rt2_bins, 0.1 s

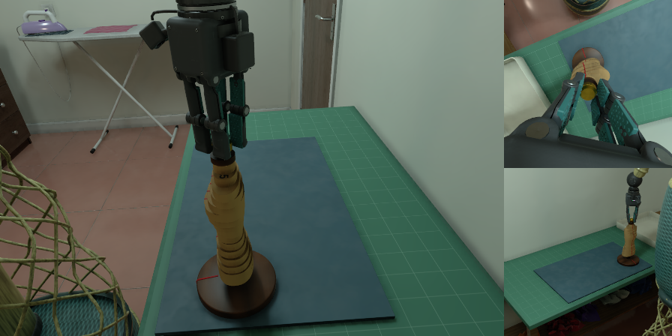R 637 -246 300, -1 0 -100, 63 77 0, 23. Camera 653 -638 498, 5 84 -54, 99 -9 -5

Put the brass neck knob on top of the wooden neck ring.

0 129 128 128 128 128 128 168
